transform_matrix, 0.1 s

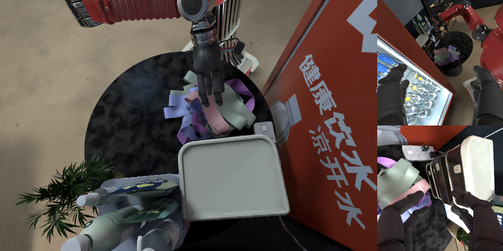R 413 -549 1048, 49 -36 -79, 42 -70 58, 55, tips 18 -40 147, 18 31 147, -18 31 147, -18 -31 147. L 403 66 1338, -4 -82 -57, -89 29 -36, 126, tips 18 74 147, 18 -74 147, -18 -74 147, -18 74 147. Camera 548 -728 1557, -26 12 -96, 76 64 -12
right matrix: 0.769 0.416 0.486 0.413 0.610 -0.704 -0.363 -0.549 0.191 0.576 -0.795 1.048; gripper: 0.055; thumb: 0.018 -0.040 0.147; index: 0.018 0.031 0.147; middle: -0.018 0.031 0.147; ring: -0.018 -0.031 0.147
left matrix: -0.462 -0.886 -0.037 0.403 -0.492 0.291 -0.820 0.066 0.738 -0.361 -0.571 1.338; gripper: 0.126; thumb: 0.018 0.074 0.147; index: 0.018 -0.074 0.147; middle: -0.018 -0.074 0.147; ring: -0.018 0.074 0.147

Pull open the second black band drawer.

right matrix: 0.733 0.506 0.454 0.444 0.676 -0.613 -0.409 -0.562 0.071 0.607 -0.791 1.018; gripper: 0.036; thumb: 0.018 -0.030 0.147; index: 0.018 0.019 0.147; middle: -0.018 0.019 0.147; ring: -0.018 -0.019 0.147
left matrix: -0.463 -0.886 -0.038 0.402 -0.492 0.292 -0.820 0.066 0.738 -0.361 -0.571 1.338
